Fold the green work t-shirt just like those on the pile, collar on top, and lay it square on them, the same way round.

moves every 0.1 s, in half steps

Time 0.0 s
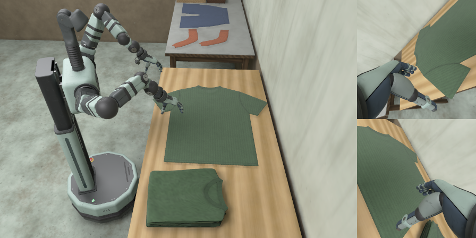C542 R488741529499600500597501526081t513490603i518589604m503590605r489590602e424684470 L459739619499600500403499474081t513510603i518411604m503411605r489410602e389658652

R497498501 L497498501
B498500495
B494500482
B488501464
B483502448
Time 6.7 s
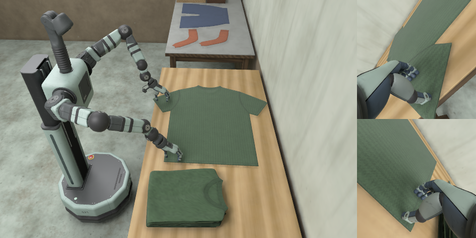C542 R488794496500600500600500493053t513506605i518572605m503572605r490573602e411705472 L469793618500600500400500507053t513494605i518428605m503428605r490428602e416694660

Rt500504500i500496500m500495500r500495500 Lt500496500i500504500m500505500r500505500
Ri500495500 Li500504500r500505500
R497504501t500504500i500495500m500495500r500495500 L497504501t500496500i500505500m500505500r500505500
Rt500504500i500495500m500495500r500495500 Lt500495500i500505500m500505500r500505500
Rt500504500i500495500m500495500r500495500 Li500505500m500505500r500505500
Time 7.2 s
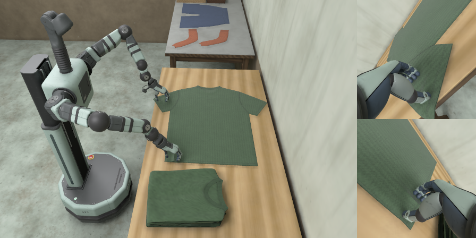C542 R488794496500600500600500493045t512510605i518567605m503567605r490566602e411705472 L469793618500600500400500507046t512491605i518433606m504433605r490434602e416694660

Rt500505500i500495500m500495500r500495500 Li500505500m500505500r500505500
Ri500495500m500495500r500495500 Lt500495500i500506500m500505500r500505500
Rt500504500i500495500m500495500r500495500 Li500506500m500505500r500505500
Rt500505500i500494500m500495500r500495500 Lt500495500i500506500m500505500r500505500
Rt500505500i500494500m500495500r500495500 Lt500495500i500506500m500505500r500505500
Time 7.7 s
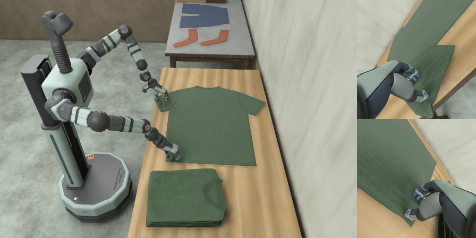C542 R488794497500600500600500493034t512514605i518560606m504560605r490558602e411705472 L470793618500600500400500507035t512487605i518440606m504440605r490442602e416694660

Rt500505500i500494500m500495500r500495500 L497504501t500494500i500507500m500505500r500505500
Rt500505500i500494500m500495500r500495500 Li500507500m500505500r500505500
Rt500506500i500494500m500495500r500495500 Lt501494500i500507500m500505500r500505500
Rt500506500i500493500m500495500r500495500 Lt501494500i500508499m500505500r500505500
Rt500506500i500493500m500495500r500495500 Lt501494500i500508499m500505500r500505500
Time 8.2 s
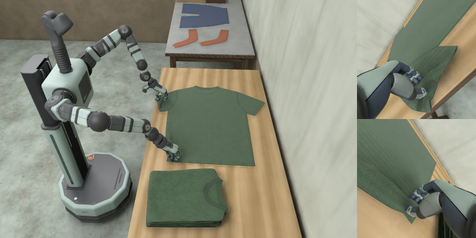C542 R488793497500600500600499493018t512521605i518552606m504553605r490550602e411705472 L470793618501600500400501507019t512480605i518450606m504448605r490450602e416694660

Rt500506500i500493500m500495500r500495500 Lt500494500i500508499m500505500r500505500
Rt500507500i500492500m500495500r500494500 Lt500493500i500507500m500505500r500505500
Rt500507500i500492499m500495500r500494500 Lt500493500i500506500m500505500r500505500
Rt500507500i500491498m500495500r500494500 Lt500493500i500507499m500506500r500505500
Rt500507500i500492498m500495500r500494500 Lt500492499i500506498m500506499r500506500
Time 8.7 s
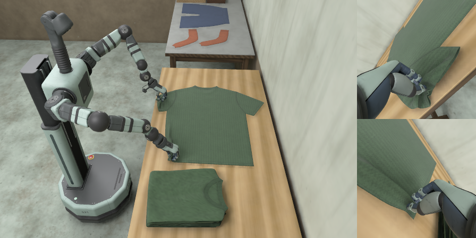C542 R488793497500600500600500493004t513528606i518543606m504546606r490542603e411705472 L469793618500600500400501507004t512473605i518459605m504455606r490458603e416694660

Rt500508499m500495500 Lt500492499m500506499
Rt500504499m500494500r500497499 Lt500496499m500506499
Ri499498499m500494499
Rt501514496i499494498m500497498 Lt501483494i498509496m500504497
Rt503527490i498487495m500495496 Lt503470487i497515492m501506495
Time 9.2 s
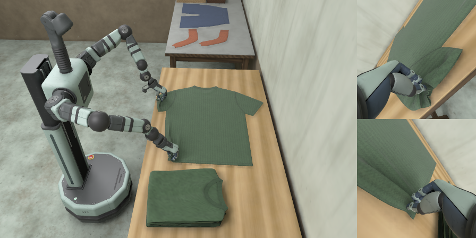C542 R488793497500600500600500493001t512528606i518543606m503542606r489539602e411705472 L470793618500600500400500507000t512473605i517460605m503459605r490461602e416694660

Rt505538481i497480490m501491494 Lt505461480i497521488m501509494
Rt505540478i497478488
Rm501489494 Lt505463480
hold
hold
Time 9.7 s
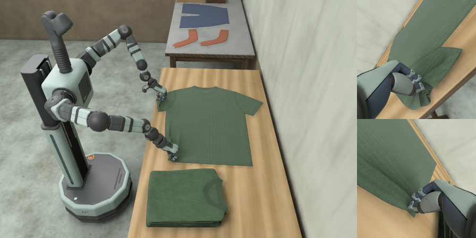C542 R488793497500600500600500493000t512530606i518543606m503543606r489539602e411705472 L469793618500600500400500508000t513471605i518459605m504458605r490461602e416694660

hold
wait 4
R494498498 L496496500
R492488499 L493486502
R487480499 L489478502
R483474500 L482472502
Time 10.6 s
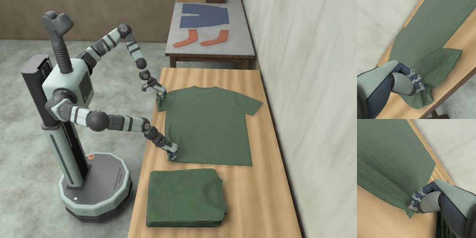C542 R487792497500600500600500493000t512531606i518543606m502543606r489539602e410703471 L469791618500600500400500507000t513470605i518459605m504458605r490461602e415692661

R478476502e488492487 L478474502
R476482501 L476478501
R473488503 L474482501
R473492503 L473486503
R473496503 L471490502
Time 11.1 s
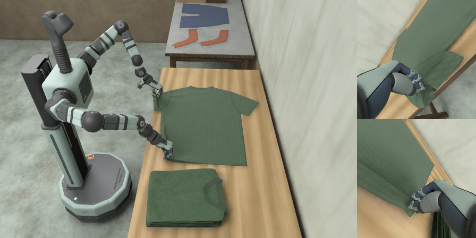C542 R480788497500600500600500493000t512531606i518543606m502543606r489539602e406700467 L462786619500600500400500507000t513470605i518459605m504458605r490461602e410688663

R476496501 L475492503
R485498501 L484496502
hold
hold
hold
